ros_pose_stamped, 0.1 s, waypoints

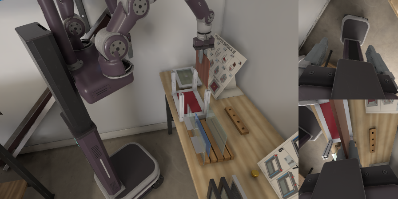R 518 -261 310, 0 -1 -100, 83 -56 0, 8. L 289 132 323, 0 0 -100, 0 -100 0, 94. Base. Camera -227 -806 813, 43 64 -64, 76 -63 -12
right_pose: {position: {x: 0.5177, y: -0.2611, z: 0.3104}, orientation: {x: 0.884, y: 0.467, z: -0.002, w: 0.003}}
right_gripper: {position: 0.0078}
left_pose: {position: {x: 0.2887, y: 0.1323, z: 0.3228}, orientation: {x: -1.000, y: 0.000, z: 0.001, w: 0.001}}
left_gripper: {position: 0.0940}
base: {forward: 0.0000, left: 0.0000, turn_left: 0.000}

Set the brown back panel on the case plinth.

right_pose: {position: {x: 0.5177, y: -0.2615, z: 0.3083}, orientation: {x: 0.884, y: 0.467, z: -0.001, w: 0.003}}
right_gripper: {position: 0.0000}
left_pose: {position: {x: 0.2885, y: 0.1321, z: 0.3229}, orientation: {x: -1.000, y: 0.000, z: 0.000, w: 0.001}}
base: {forward: -0.0002, left: 0.0002, turn_left: 0.000}
